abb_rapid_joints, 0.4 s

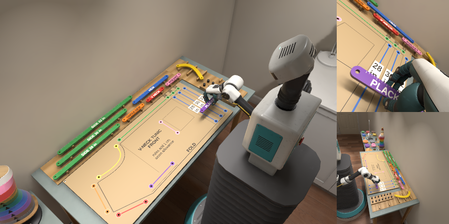R joints -5 10 125 7 -79 6, 406 -263 81, 4 0 -100, 100 0 4, 19, tips 16 29 124, 24 63 126, 6 63 125, -10 43 56, -22 42 51. Torso joints 405. Base. Camera -122 748 1248, 42 -51 -75, -77 -64 0
MoveAbsJ [-5.4,10.3,124.5,7.2,-78.9,5.6], vmax, fine, tool0;
g_MoveTo 19.4;
Set_thumb [15.8,28.8,124.5];
Set_index [23.8,63.2,125.6];
Set_middle [5.8,63.2,124.8];
Set_ring [-10.5,43.4,55.5];
Set_little [-22.0,41.8,50.7];
Set_torso [404.8];
Set_base [0.0,0.0,0.0];

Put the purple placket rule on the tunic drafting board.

MoveAbsJ [-5.4,10.4,124.5,7.3,-78.9,5.7], vmax, fine, tool0;
g_MoveTo 4.6;
Set_thumb [17.3,42.4,121.0];
Set_index [22.7,55.6,123.5];
Set_middle [6.2,57.3,123.0];
Set_ring [-10.7,43.7,55.3];
Set_little [-21.5,41.8,50.7];
Set_base [-13.2,112.8,0.1];
